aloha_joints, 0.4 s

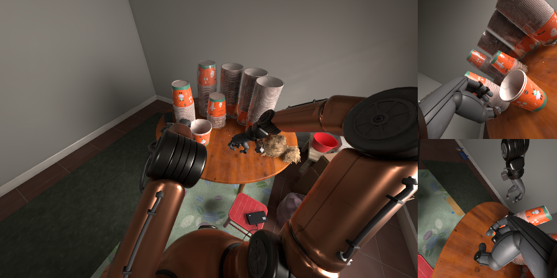R joints 30 13 12 117 15 33 -81, 419 -262 1011, -6 -6 -100, 68 73 -9, 11, tips 15 23 90, 14 56 92, 5 37 62, -9 34 56. L joints -54 67 -56 91 -43 -28 60, 641 -64 1000, 39 -10 -91, -81 43 -40, 23, tips 13 -22 105, 18 -58 105, 3 -57 105, -10 -58 102. Torso joints 119. Camera 58 -22 1515, 67 -19 -71, -27 -96 0
[-0.942, 1.175, -0.979, 1.592, -0.756, -0.494, 1.044, 0.29, 0.013, -0.022, 0.105, 0.018, -0.058, 0.105, 0.003, -0.057, 0.105, -0.010, -0.058, 0.102, 0.527, 0.226, 0.209, 2.034, 0.266, 0.576, -1.413, 0.13, 0.015, 0.023, 0.090, 0.014, 0.056, 0.092, 0.005, 0.037, 0.062, -0.009, 0.034, 0.056, 0.119]

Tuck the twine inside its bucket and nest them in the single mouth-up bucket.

done
